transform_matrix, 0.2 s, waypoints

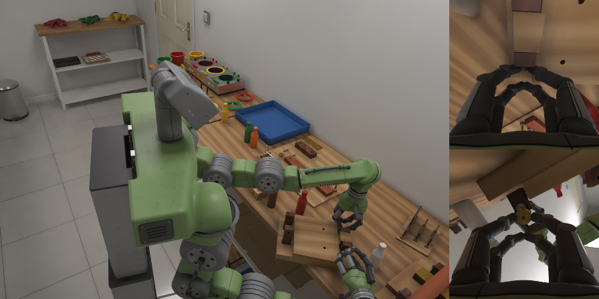R 571 -188 89, 43 90 -10, -80 43 42, 20, tips 18 -18 146, 18 18 146, -18 7 142, -18 -6 142. L 633 -57 69, -1 0 -100, -89 46 1, 7, tips 18 12 145, 18 -11 145, -18 -4 146, -18 5 146. Base. Camera -41 -665 961, 25 76 -59, 96 -29 4
right matrix: -0.421 -0.799 0.429 0.571 0.102 0.429 0.898 -0.188 -0.901 0.421 -0.099 0.089; gripper: 0.020; thumb: 0.018 -0.018 0.146; index: 0.018 0.018 0.146; middle: -0.018 0.007 0.142; ring: -0.018 -0.006 0.142
left matrix: -0.465 -0.885 -0.012 0.633 -0.885 0.465 0.003 -0.057 0.003 0.012 -1.000 0.069; gripper: 0.007; thumb: 0.018 0.012 0.145; index: 0.018 -0.011 0.145; middle: -0.018 -0.004 0.146; ring: -0.018 0.005 0.146
base: 0.000 0.000 0.000

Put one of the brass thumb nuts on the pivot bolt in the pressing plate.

right matrix: -0.423 -0.799 0.427 0.574 0.099 0.427 0.899 -0.185 -0.901 0.422 -0.102 0.084; gripper: 0.005; thumb: 0.018 -0.006 0.142; index: 0.018 0.001 0.140; middle: -0.018 0.002 0.140; ring: -0.018 -0.001 0.141
left matrix: -0.465 -0.885 -0.012 0.633 -0.885 0.465 0.003 -0.057 0.003 0.013 -1.000 0.069; gripper: 0.000; thumb: 0.018 -0.019 0.125; index: 0.018 0.032 0.112; middle: -0.018 0.041 0.107; ring: -0.018 -0.040 0.108
